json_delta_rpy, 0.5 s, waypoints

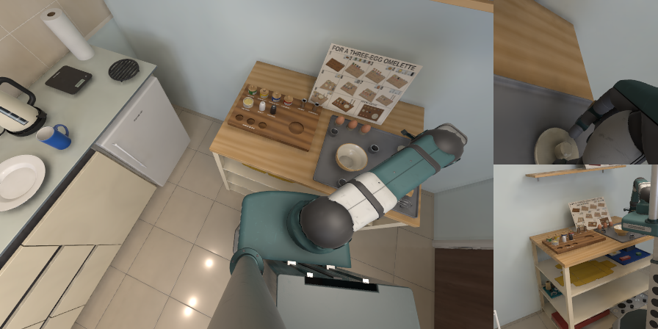R 511 -589 893, 0 0 -100, 59 -80 0, 17, tips 15 24 124, 15 70 125, 6 44 74. Base. Camera -2 178 1727, 39 4 -92, 10 -100 0

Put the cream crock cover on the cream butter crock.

{"arm": {"position": {"x": -0.1, "y": 0.2, "z": -1.9}, "rotation": {"roll": -0.1, "pitch": 0.0, "yaw": 0.0}, "grip": 0.13, "thumb": {"thumb_x": -0.2, "thumb_y": 4.0, "thumb_z": -0.2}, "index": {"index_x": 0.1, "index_y": -3.4, "index_z": -0.2}, "middle": {"middle_x": -0.8, "middle_y": 0.0, "middle_z": 0.1}}}
